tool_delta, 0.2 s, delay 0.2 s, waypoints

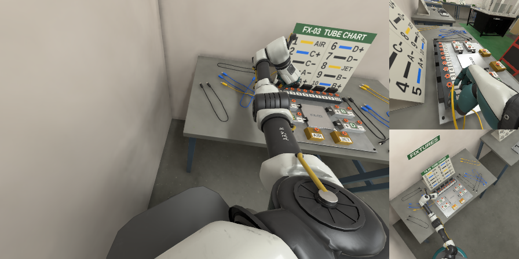R 514 409 594, 30 88 37, 78 0 -63, 7, tips 18 31 107, 18 63 108, 6 44 72, -10 40 65, -22 40 58. Base. Head -27 48. Camera 486, 6 84 55, 100 -7 0

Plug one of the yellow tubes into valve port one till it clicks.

R501499501500500500493t500505500i501493500m500500502r500500501l501499501 B500500500 E501500
